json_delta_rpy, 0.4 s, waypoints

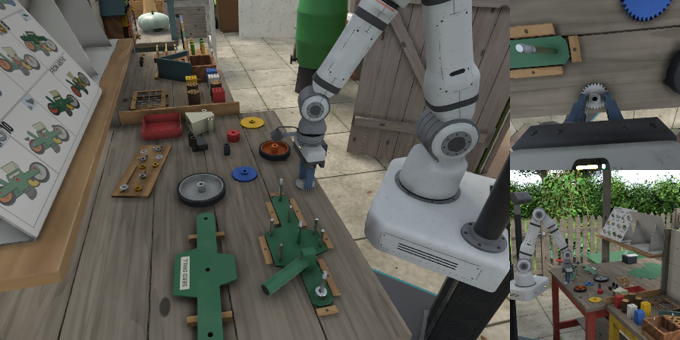R 351 155 19, 0 0 -100, 68 -74 0, 34. Base. Camera 101 865 568, 41 -71 -57, -87 -50 0

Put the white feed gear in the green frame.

{"arm": {"position": {"x": 0.2, "y": -0.2, "z": 0.1}, "rotation": {"roll": 0.0, "pitch": 0.0, "yaw": -0.5}, "grip": 0.00}, "base": {"forward": -0.3, "left": 0.0, "turn_left": 0.0}}
